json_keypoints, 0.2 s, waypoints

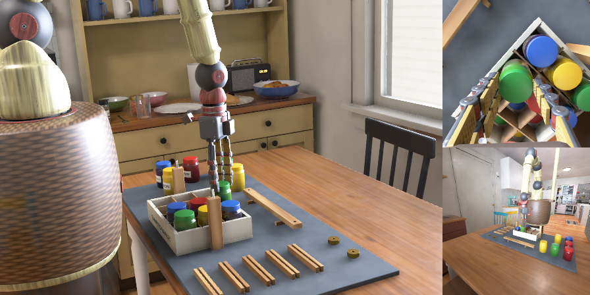R 453 100 147, 0 -1 -100, -56 -83 0, 49. Camera 224 -1235 608, 17 95 -26, 98 -20 -7
{"arm": {"points": [452.9, 100.8, 267.3, 472.6, 128.2, 147.1, 434.3, 71.4, 147.4]}}

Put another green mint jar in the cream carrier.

{"arm": {"points": [452.9, 100.7, 248.6, 471.7, 126.6, 128.5, 435.5, 73.0, 128.7]}}
